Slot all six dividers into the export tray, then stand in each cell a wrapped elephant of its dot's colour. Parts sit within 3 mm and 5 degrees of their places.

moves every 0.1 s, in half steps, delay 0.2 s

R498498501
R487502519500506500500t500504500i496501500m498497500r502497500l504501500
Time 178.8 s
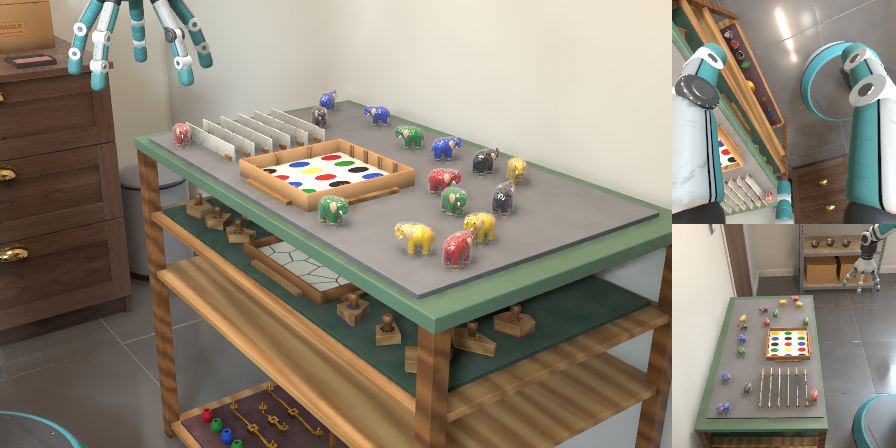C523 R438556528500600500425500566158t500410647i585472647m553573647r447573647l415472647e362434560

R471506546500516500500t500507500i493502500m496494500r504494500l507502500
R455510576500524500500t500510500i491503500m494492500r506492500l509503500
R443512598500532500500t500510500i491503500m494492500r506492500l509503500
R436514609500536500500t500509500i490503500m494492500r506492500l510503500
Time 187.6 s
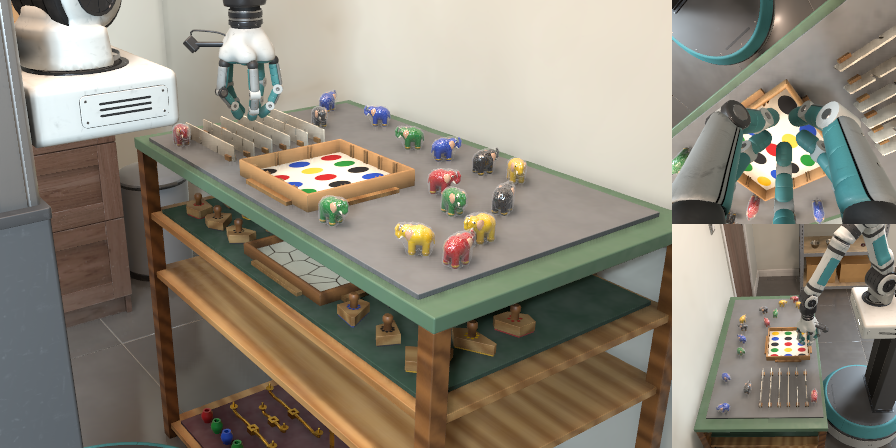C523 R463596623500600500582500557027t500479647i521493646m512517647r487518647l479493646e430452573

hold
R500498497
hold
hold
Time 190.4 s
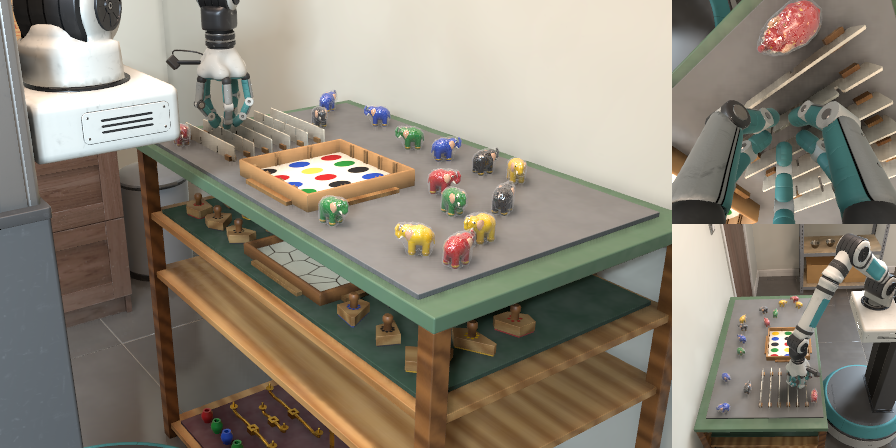C523 R445613671500600500582500557027t500479647i521493646m512517647r487518647l479493646e428475604

R499524498
R499520498
R500514497
R500506497
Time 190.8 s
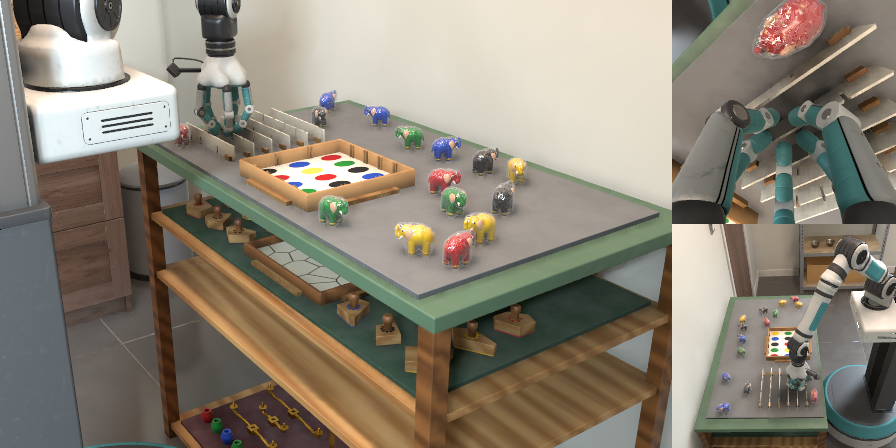C523 R445617671500600500582500557027t500479647i521493646m512517647r487518647l479493646e428477606

hold
hold
Rt500502500i499501500m499499500r501498500l501500500
Rt500505500i496502500m497496500r503496500l504501500
Rt500505500r503496500
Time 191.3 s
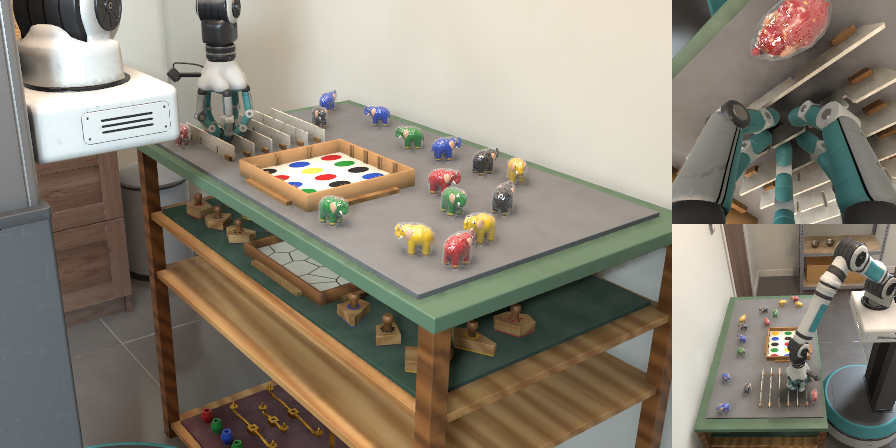C523 R445620671500600500582500557027t500479647i521493646m512517647r487518647l479493646e428479608

Rt500505500i495501500m497496500r503496500l505502500
Rt500505500i495501500m497496500r503495500l505502500
Rt500505500i495501500m497496500r503495500l505502500
Rt500505500i495502500m497495500r504495500l505502500
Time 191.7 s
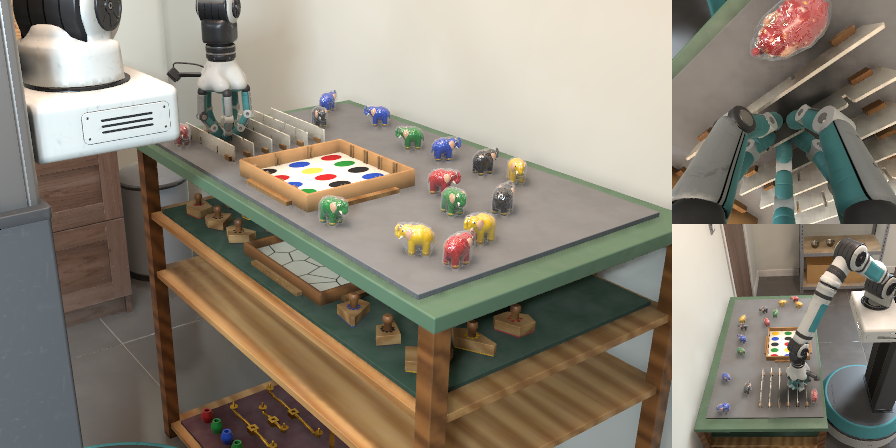C523 R445620671500600500582500557016t500484647i516495647m509513647r490513647l484495647e428479608

Rt500505500i495502500m500499500r500500499l506502500
Rt500505500i494503499m500500499l507503499
Rt500506500i493503499l508503499
R499496498t500506499i491503501r500499499l509503500
